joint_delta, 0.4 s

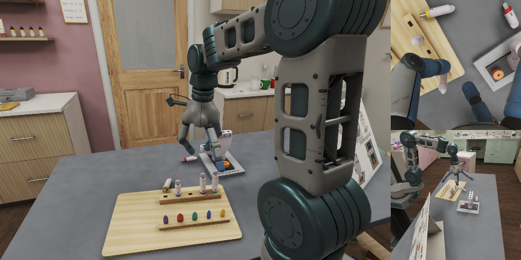R joints -26 16 4 108 -1 63 91, 559 138 1017, 9 3 -100, 17 -99 -1, 32, tips 0 -24 157, 124 0 138, 0 27 157, -124 0 138. Torso joints 579. Base. Camera 35 297 1322, 88 -25 -41, -27 -96 0

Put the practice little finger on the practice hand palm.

R486462503509509505397491t500504499i499500501m500493498r501500501 B500500500
